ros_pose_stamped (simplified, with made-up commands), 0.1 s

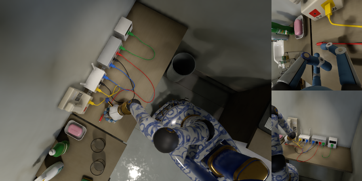R 447 354 68, 28 67 -69, -26 -64 -73, 31, tips 0 29 102, 18 11 147, -18 10 147. Base. Camera 332 203 1360, 9 -7 -99, -64 -77 -1
pose: {position: {x: 0.4470, y: 0.3537, z: 0.0675}, orientation: {x: -0.901, y: 0.177, z: -0.080, w: 0.387}}
gripper: {position: 0.0311}
thumb: {thumb_x: 0.0000, thumb_y: 0.0287, thumb_z: 0.1018}
index: {index_x: 0.0182, index_y: 0.0106, index_z: 0.1467}
middle: {middle_x: -0.0181, middle_y: 0.0104, middle_z: 0.1468}
base: {forward: 0.0000, left: 0.0000, turn_left: 0.000}

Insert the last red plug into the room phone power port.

pose: {position: {x: 0.4511, y: 0.3517, z: 0.0659}, orientation: {x: -0.919, y: 0.046, z: -0.022, w: 0.391}}
gripper: {position: 0.0315}
thumb: {thumb_x: 0.0000, thumb_y: 0.0286, thumb_z: 0.1019}
index: {index_x: 0.0182, index_y: 0.0105, index_z: 0.1467}
middle: {middle_x: -0.0189, middle_y: 0.0109, middle_z: 0.1464}
base: {forward: 0.0002, left: 0.0001, turn_left: 0.000}
